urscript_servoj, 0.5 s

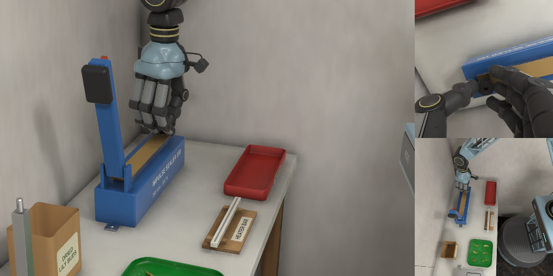R joints 35 33 10 106 -8 42 -82, 633 -290 932, 0 0 -100, 48 88 0, 24, tips 0 -21 175, 30 16 176, 0 26 179, -30 16 177. Torso joints 490. Base. Camera 430 1016 1428, 8 -92 -37, -99 -10 3
servoj([0.6050, 0.5785, 0.1742, 1.8480, -0.1381, 0.7300, -1.4241])
rq_move(215)
set_thumb([0.000, -0.021, 0.175])
set_index([0.030, 0.016, 0.176])
set_middle([0.000, 0.026, 0.179])
set_ring([-0.030, 0.016, 0.177])
set_torso([0.490])
set_base([0.000, 0.000, 0.0000])

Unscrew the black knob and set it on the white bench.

servoj([0.7928, 0.6124, 0.4270, 1.8415, -0.3549, 0.7671, -2.2524])
rq_move(240)
set_thumb([0.000, -0.012, 0.172])
set_index([0.030, 0.016, 0.177])
set_middle([0.000, 0.014, 0.175])
set_base([0.000, 0.000, 0.0003])
